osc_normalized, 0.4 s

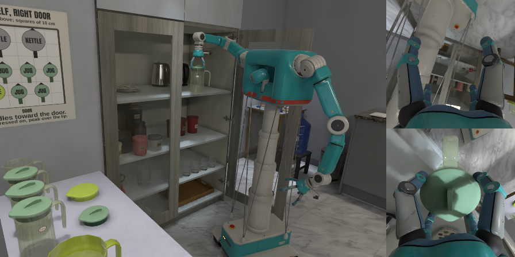R 318 -504 1328, 0 0 -100, 93 38 0, 102, tips 0 -61 124, 58 0 124, 0 55 124, -57 0 124. L 21 282 686, 24 -68 -69, 18 73 -66, 126, tips 0 73 123, 73 0 123, 0 -73 123, -73 0 123. Base. Camera 1049 1312 1430, -35 -89 -28, -93 35 4

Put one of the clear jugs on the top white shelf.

[-0.013, -0.412, 0.000, 0.000, 0.000, 0.000, -0.39, 0.000, 0.000, 0.000, 0.000, 0.000, 0.000, 0.000, 0.000, 0.000, 0.000, 0.000, 0.000, 0.000, 0.000, 0.000, 0.000, 0.000, 0.000, -1.00, 0.000, 0.000, 0.000, 0.000, 0.000, 0.000, 0.000, 0.000, 0.000, 0.000, 0.000, 0.000, 0.000, 0.000, 0.000]
